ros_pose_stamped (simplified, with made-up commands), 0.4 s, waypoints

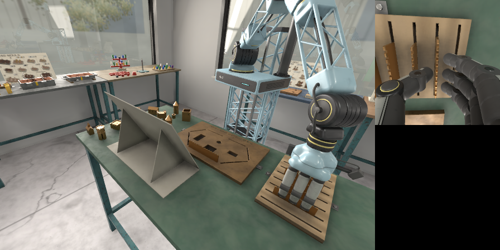R 460 661 58, 6 2 -100, 96 27 7, 16, tips 0 -20 176, 30 18 178, 0 19 178, -30 18 178. Base. Camera 948 793 483, -46 -75 -47, -86 51 3
pose: {position: {x: 0.4602, y: 0.6610, z: 0.0578}, orientation: {x: 0.603, y: 0.797, z: 0.027, w: 0.019}}
gripper: {position: 0.0158}
thumb: {thumb_x: 0.0000, thumb_y: -0.0203, thumb_z: 0.1763}
index: {index_x: 0.0303, index_y: 0.0185, index_z: 0.1783}
middle: {middle_x: 0.0000, middle_y: 0.0188, middle_z: 0.1782}
ring: {ring_x: -0.0303, ring_y: 0.0184, ring_z: 0.1781}
base: {forward: 0.0000, left: 0.0000, turn_left: 0.000}

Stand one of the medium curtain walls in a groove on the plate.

pose: {position: {x: 0.4596, y: 0.6606, z: 0.0497}, orientation: {x: 0.602, y: 0.798, z: 0.029, w: 0.019}}
gripper: {position: 0.0003}
thumb: {thumb_x: 0.0000, thumb_y: -0.0110, thumb_z: 0.1763}
index: {index_x: 0.0303, index_y: 0.0092, index_z: 0.1784}
middle: {middle_x: 0.0000, middle_y: 0.0110, middle_z: 0.1783}
ring: {ring_x: -0.0303, ring_y: 0.0106, ring_z: 0.1781}
base: {forward: 0.0002, left: 0.0000, turn_left: 0.000}
